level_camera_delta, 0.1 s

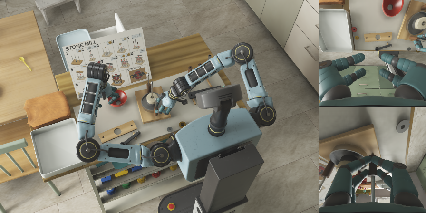R 9 1555 1013, -46 89 0, -1 0 -100, 0, tips 19 -10 128, 19 5 127, -19 16 131, -19 -16 130. L -237 1349 909, 0 100 0, 92 0 38, 28, tips 19 23 110, 19 -22 109, -19 -22 109, -19 22 109. Base. Camera 1649, 0 83 55, 100 -1 0

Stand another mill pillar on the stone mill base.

R500511500500500500500t500501499i500498499m500488495r500511495 L500500500500500500501i500500500m500501500r500500500 B500500500
